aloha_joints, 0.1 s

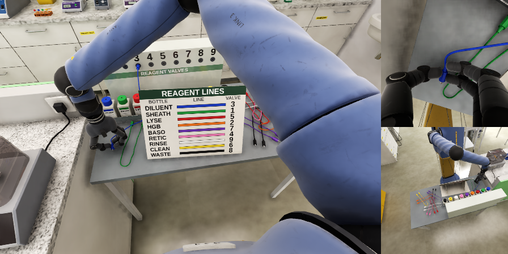R joints 103 -4 -120 96 -58 10 -97, 661 201 830, 0 0 -100, 26 -97 0, 6, tips 0 -16 158, 15 12 160, -15 13 161. Torso joints 697. Base. Camera 132 -21 1508, 62 -16 -77, -25 -97 0
[1.792, -0.064, -2.101, 1.667, -1.015, 0.167, -1.687, 0.04, 0.000, -0.016, 0.158, 0.015, 0.012, 0.160, -0.015, 0.013, 0.161, 0.697, 0.000, 0.000, 0.000]

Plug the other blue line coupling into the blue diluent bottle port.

[1.810, -0.052, -2.091, 1.680, -1.015, 0.163, -1.689, 0.00, 0.000, -0.008, 0.154, 0.015, 0.005, 0.157, -0.015, 0.005, 0.157, 0.697, 0.000, 0.000, 0.000]
